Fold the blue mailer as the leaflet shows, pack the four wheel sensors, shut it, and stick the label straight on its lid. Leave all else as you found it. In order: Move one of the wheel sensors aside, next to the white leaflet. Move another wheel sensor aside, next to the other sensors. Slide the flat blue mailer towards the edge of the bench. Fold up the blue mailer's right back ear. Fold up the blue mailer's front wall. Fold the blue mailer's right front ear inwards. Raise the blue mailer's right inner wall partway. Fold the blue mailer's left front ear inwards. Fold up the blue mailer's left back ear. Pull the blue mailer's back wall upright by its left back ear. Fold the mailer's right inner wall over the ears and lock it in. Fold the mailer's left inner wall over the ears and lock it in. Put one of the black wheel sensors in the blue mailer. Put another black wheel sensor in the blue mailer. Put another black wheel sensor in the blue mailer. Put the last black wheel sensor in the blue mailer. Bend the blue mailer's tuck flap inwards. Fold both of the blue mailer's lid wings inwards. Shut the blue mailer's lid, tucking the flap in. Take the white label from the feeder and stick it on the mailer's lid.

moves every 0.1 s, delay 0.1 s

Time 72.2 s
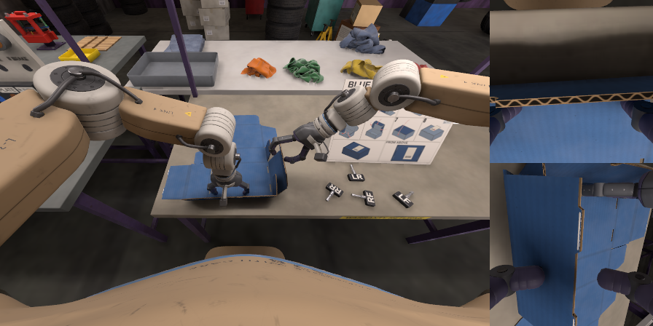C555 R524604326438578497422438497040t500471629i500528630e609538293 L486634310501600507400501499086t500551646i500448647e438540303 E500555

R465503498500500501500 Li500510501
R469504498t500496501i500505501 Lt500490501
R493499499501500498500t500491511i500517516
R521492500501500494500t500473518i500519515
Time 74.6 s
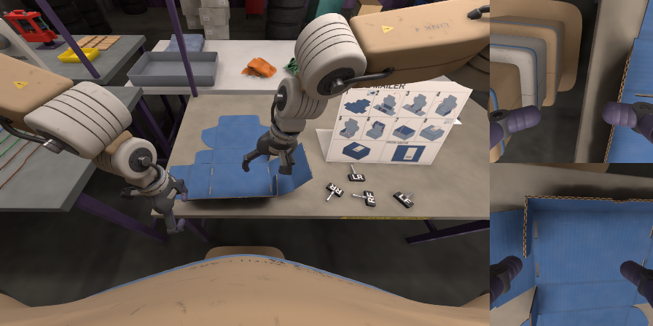C555 R513601312486599504401486495086t500449646i500551646e573516301 L457612283512599494491507599047t500532630i500468630e403518296 E500555

R486526496501500495500
R488528497501500495500
R491529498501500496500
R493531498502500496500
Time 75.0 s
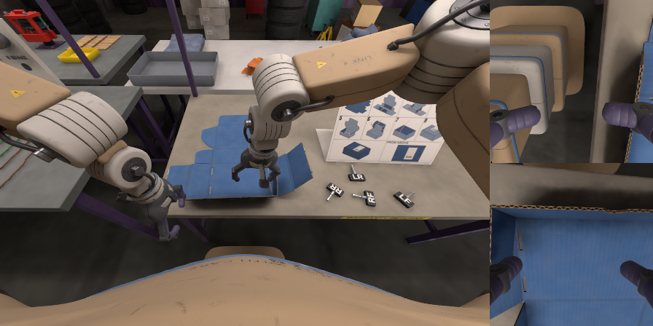C555 R506612310494600505400495496086t500449646i500551646e559522302 L456613281511599494495507600048t500532630i500468630e402519296 E500555

R497536498
R500538499
R502530499 L502499499
R501517499
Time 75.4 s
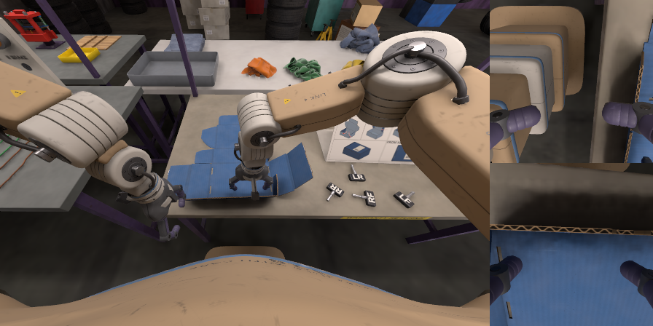C555 R504628310498600506400499496086t500449646i500551646e552532302 L456613281511599494495507600048t500532630i500468630e403519296 E500555

R501510499
R501509499500500500500
R501506499
hold
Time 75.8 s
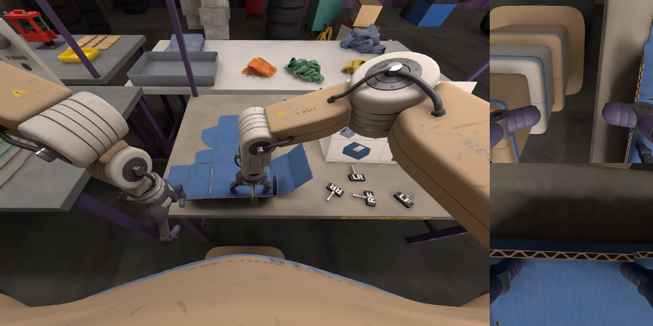C555 R504633310499600507400499496086t500448646i500551646e551536302 L456613281511599494495507600048t500532630i500468630e403519296 E500555

Ri500500501
hold
hold
Rt500501501
hold
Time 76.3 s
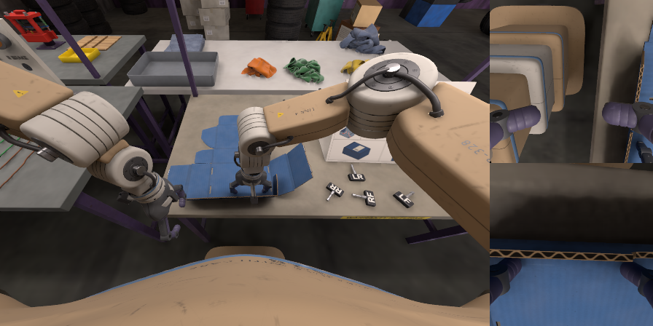C555 R504633311499600506400499496086t500448646i500551646e551536302 L456613282511599494495507600048t500532630i500468630e403519296 E500555

Ri500500501 L502499499
hold
Rt500501501i500500502 L502498500
hold
hold
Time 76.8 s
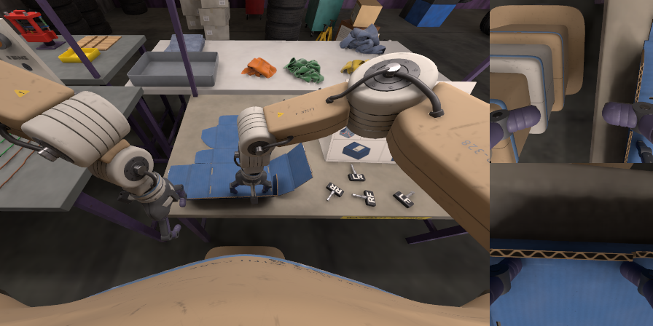C555 R504633311499600506400499496086t500448646i500551646e551536302 L457613282511599494495507600048t500532630i500468630e403519296 E500555

L501512499503500500500
R501507499 L502526499506500500500
L503532499508500500500
L503529501508500500500
